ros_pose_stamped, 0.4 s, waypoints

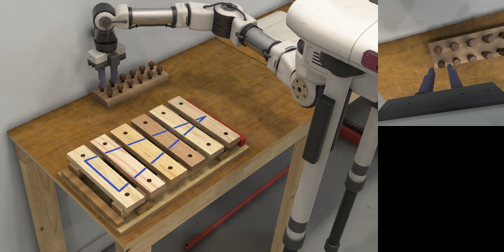R 819 238 90, 0 0 -100, 0 -100 0, 31. Base. Camera -292 1008 994, 54 -56 -63, -69 -72 4
pose: {position: {x: 0.8194, y: 0.2377, z: 0.0897}, orientation: {x: -1.000, y: 0.000, z: 0.000, w: 0.002}}
gripper: {position: 0.0313}
base: {forward: 0.0000, left: 0.0000, turn_left: 0.000}

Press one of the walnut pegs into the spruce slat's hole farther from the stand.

pose: {position: {x: 0.8195, y: 0.2371, z: 0.0597}, orientation: {x: -1.000, y: -0.002, z: 0.001, w: 0.001}}
base: {forward: -0.0002, left: 0.0001, turn_left: 0.000}
